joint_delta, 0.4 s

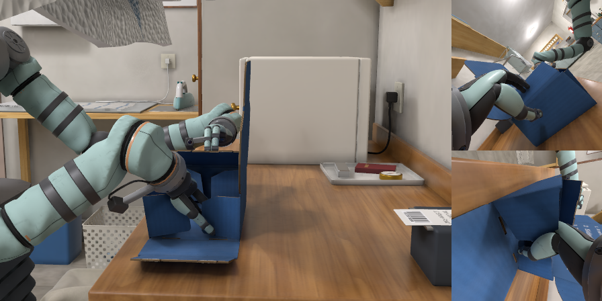R joints 34 15 -8 101 70 -91 -48, 561 -108 17, 60 -1 -80, 2 100 0, 0, tips 14 35 104, 17 45 105, 2 41 105. L joints 45 14 11 71 129 -114 -34, 544 101 82, 1 -71 -70, 0 70 -71, 50, tips 13 -9 104, 17 -72 106, 4 -71 105. Torso joints 232. Base. Camera 644 -1000 298, -7 98 -17, 100 7 0

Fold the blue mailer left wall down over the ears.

R499499500493500504494500t502529483i499479489m502493496 L504502493498484501502495t500496500i500501499m500504500 B500500500
